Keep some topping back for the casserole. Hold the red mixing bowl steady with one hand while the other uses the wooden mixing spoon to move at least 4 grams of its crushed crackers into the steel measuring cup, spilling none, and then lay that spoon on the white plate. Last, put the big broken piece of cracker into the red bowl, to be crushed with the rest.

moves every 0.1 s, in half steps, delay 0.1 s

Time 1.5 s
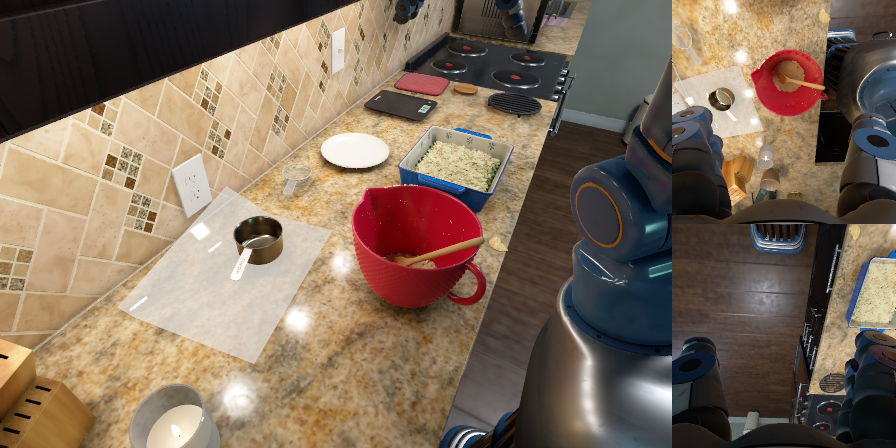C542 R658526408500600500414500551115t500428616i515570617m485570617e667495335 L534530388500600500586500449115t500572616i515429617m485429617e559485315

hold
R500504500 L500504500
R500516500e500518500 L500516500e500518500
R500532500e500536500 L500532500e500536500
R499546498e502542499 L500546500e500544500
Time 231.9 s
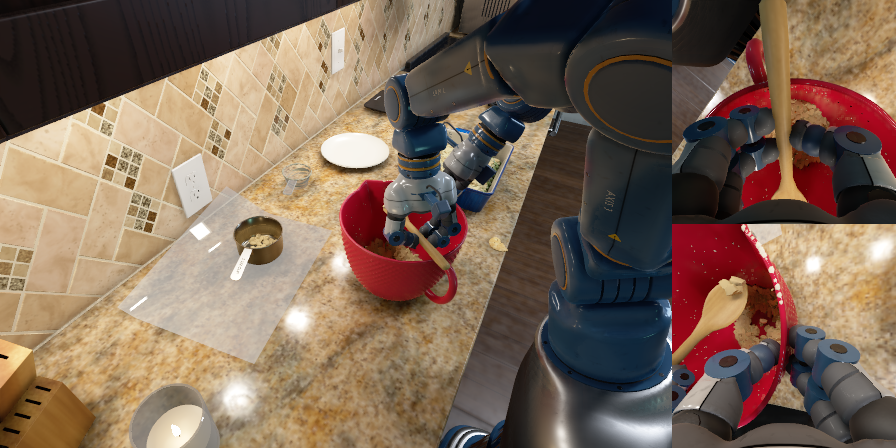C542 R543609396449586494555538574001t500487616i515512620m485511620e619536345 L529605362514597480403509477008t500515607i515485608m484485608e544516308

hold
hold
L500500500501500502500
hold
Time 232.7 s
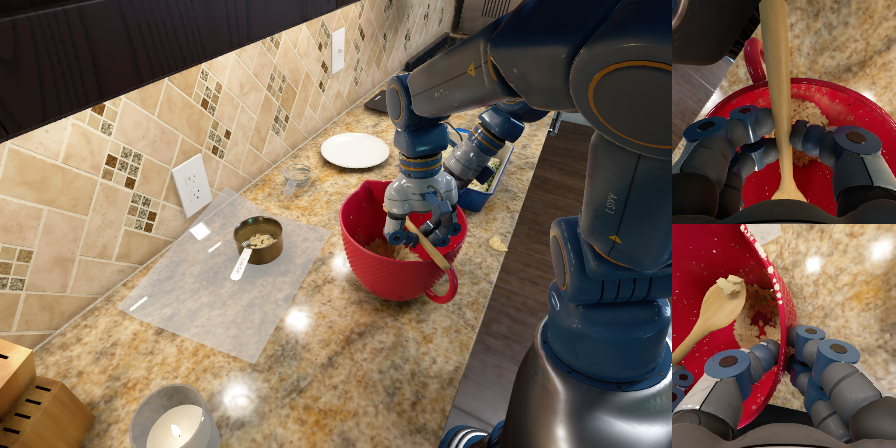C542 R543609396449586494555538574001t500487616i515511620m485511620e619536345 L529604362512598483403508477008t500515607i515485608m484485608e544516307

L500490497519492508500
L499488496519492508500
L499488496519492511500
L495488496519492511500
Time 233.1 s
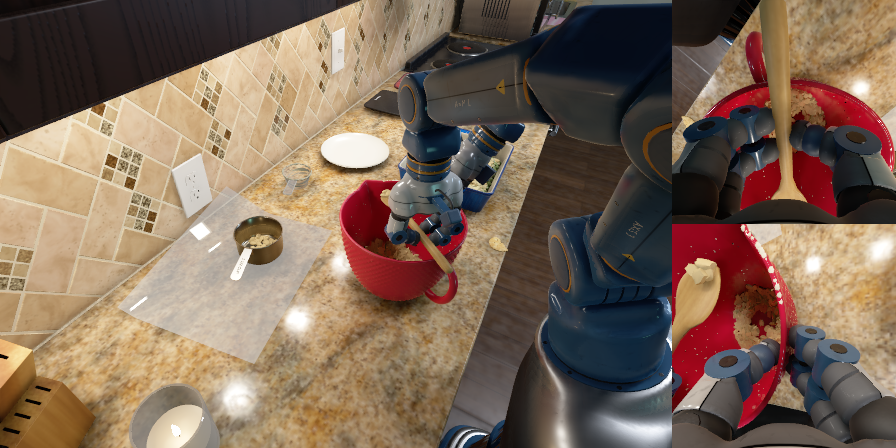C542 R543609396449586494555538574001t500487616i515511620m485511620e619536345 L529602361507600497404506472008t500515607i515485608m484485608e548519297

L490488497519492508500
L473492501512492506500
L454496503505492504500
L444498506501492502500
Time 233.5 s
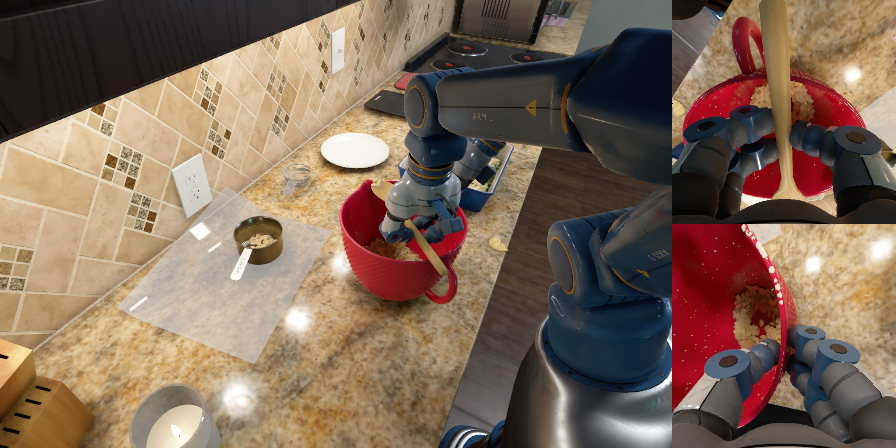C542 R544609396449586494555538574001t500487616i515512620m485511620e619536345 L525600361501600508406503467008t500515607i515485608m484485608e552522288

L442498507500494500500
L442498507498494501500
L442498507498492501500e471500525
L442498507500492500500
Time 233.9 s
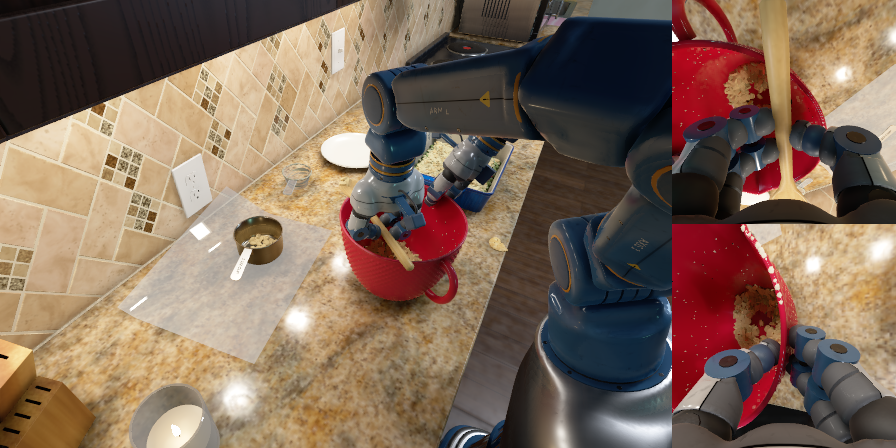C542 R543609396449586494555538574001t500487616i515512620m485511620e619536345 L512600362500600507408503462008t500515607i515485608m484485608e548521293

L442498507500494500500
L442496507498494501500
L442496507498492501500
L442498507498492501500
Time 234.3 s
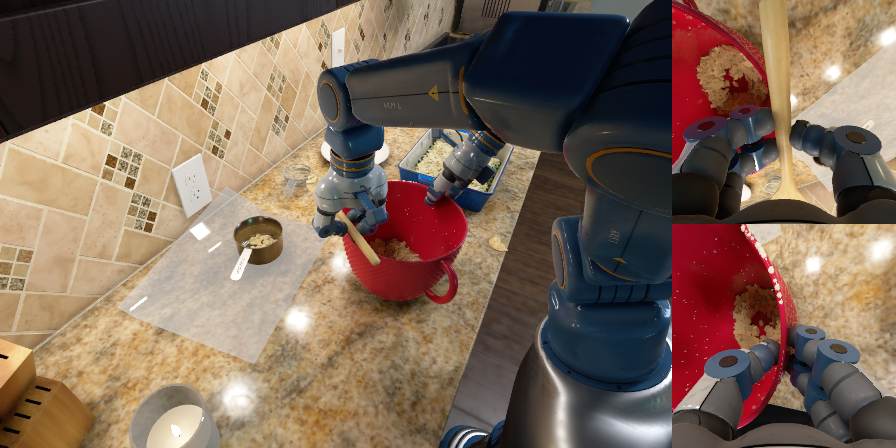C542 R543609396449586494555538574001t500487616i515512620m485511620e619536345 L499599364500600507410503457008t500515607i515485608m484485608e541522299

L442498507500494503500
L442500507500494503500t500492494i500507496m501507496
L444502506498494501500
Ri500495498 L449512507499494498500
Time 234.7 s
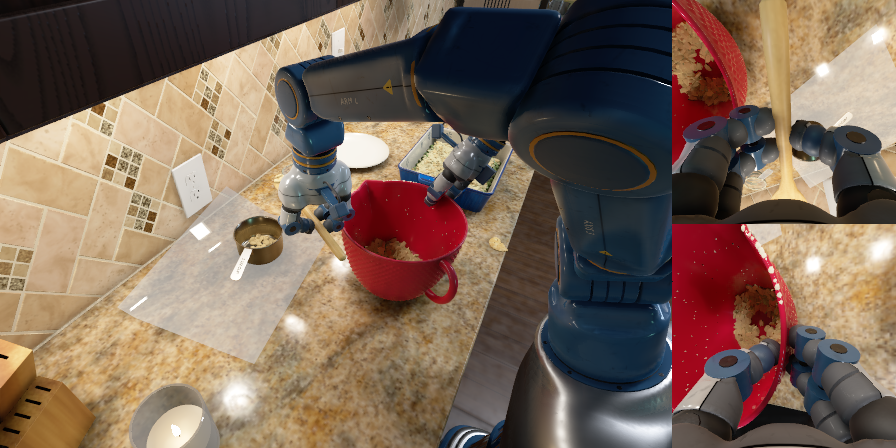C542 R543609396449586494555538574001t500487616i515512620m485511620e619536345 L486600366499600506412502452008t500515607i515485609m484485608e535523305

L455526507499494498500
L466538506496496498500
L478544504496498498500
L487546503496500498500
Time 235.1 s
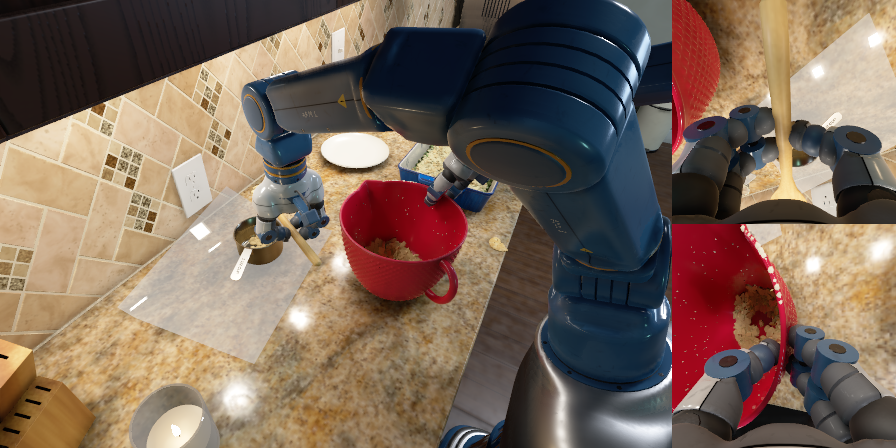C542 R543609396449586494555538574001t500487616i515511620m485511620e619536345 L477606367501600504414503449008t500515607i515485609m485485608e527526311

L490548500496500498500
L490548503496500498500
L490546503495500496500
L492534503489500496500
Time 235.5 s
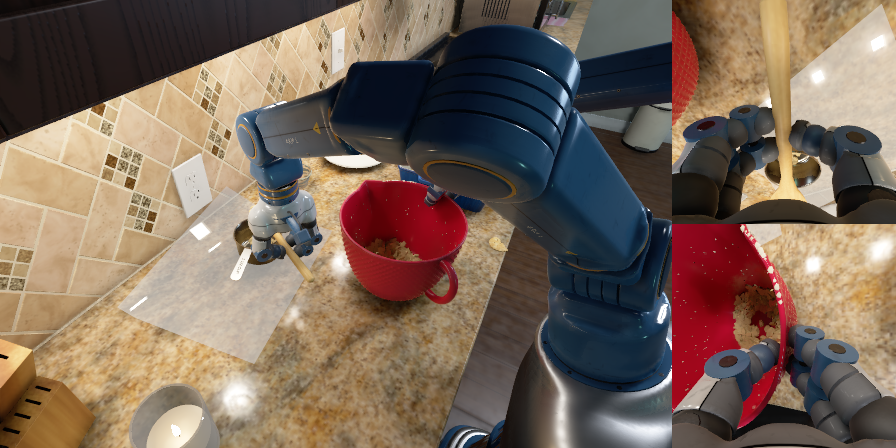C542 R543609396449586494555538574001t500487616i515511620m485511620e619536345 L474617368503600500414503449008t500515607i515485609m485485608e521531314

L494516505484502495500
L494496505475502494500
L494484505469502493500
L495476506467502493500
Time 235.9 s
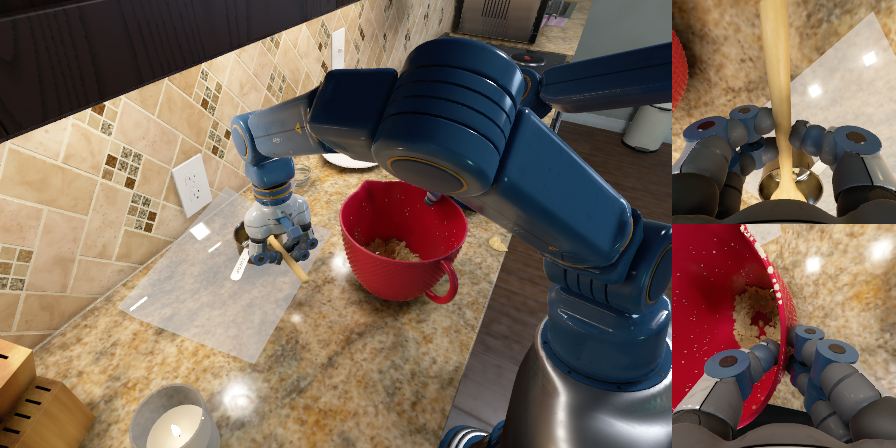C542 R543609396449586494555538574001t500487616i515511620m485511620e619536345 L473619369508599485414499450008t500515607i515485609m485485609e516535321

L496474508465504494500
L495476509465506497500
L495478509464508500500
L492482509466512506500
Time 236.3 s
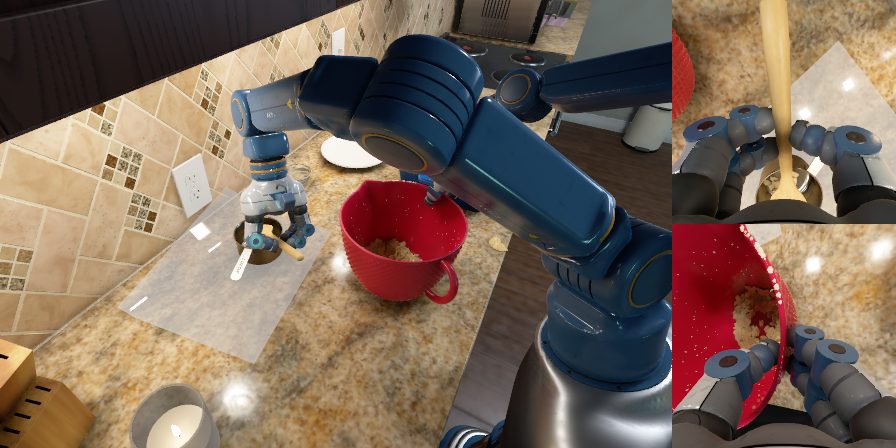C542 R543609396449586494555538574001t500487616i515511620m485511620e619536345 L471614370510591460412489454008t500515607i515485609m485485609e512538334

L492486509470516511500
L493488511471518512500
L492490509470518513500
L492490509471516512500
